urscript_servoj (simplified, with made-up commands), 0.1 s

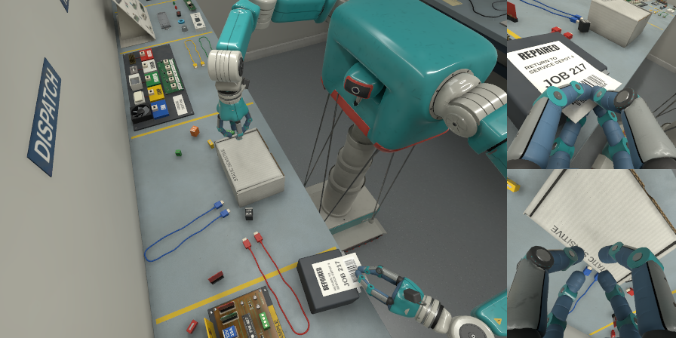R joints 105 19 -85 58 108 -88 -31, 515 6 195, 0 0 -100, -2 100 0, 24, tips 0 -19 123, 18 0 123, 0 18 123, -19 0 123. L joints -18 77 -4 89 -16 63 -138, 359 461 81, 48 -84 -23, -33 -42 85, 0, tips 0 6 123, 8 0 123, 0 -6 123, -8 0 124. Torso joints 461. Base. Camera 633 545 761, -17 -56 -81, -93 35 -5
right: servoj([1.8403, 0.3235, -1.4764, 1.0185, 1.8907, -1.5273, -0.5474])
right: rq_move(207)
right: set_thumb([0.000, -0.019, 0.123])
right: set_index([0.018, 0.000, 0.123])
right: set_middle([0.000, 0.018, 0.123])
right: set_ring([-0.019, 0.000, 0.123])
left: servoj([-0.3082, 1.3362, -0.0702, 1.5465, -0.2855, 1.1028, -2.4111])
left: rq_move(255)
left: set_thumb([0.000, 0.006, 0.123])
left: set_index([0.008, 0.000, 0.123])
left: set_middle([0.000, -0.006, 0.123])
left: set_ring([-0.008, 0.000, 0.124])
set_torso([0.461])
set_base([0.000, 0.000, 0.0000])

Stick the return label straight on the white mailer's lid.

right: servoj([1.8408, 0.3221, -1.4764, 1.0170, 1.8907, -1.5279, -0.5474])
right: rq_move(206)
right: set_thumb([0.000, -0.018, 0.124])
right: set_index([0.019, 0.000, 0.123])
right: set_middle([0.000, 0.019, 0.123])
right: set_ring([-0.018, 0.000, 0.123])
left: servoj([-0.3094, 1.3365, -0.0702, 1.5426, -0.2856, 1.1064, -2.4110])
left: set_thumb([0.000, -0.007, 0.115])
left: set_index([-0.010, 0.000, 0.112])
left: set_middle([0.000, 0.011, 0.112])
left: set_ring([0.012, 0.000, 0.111])
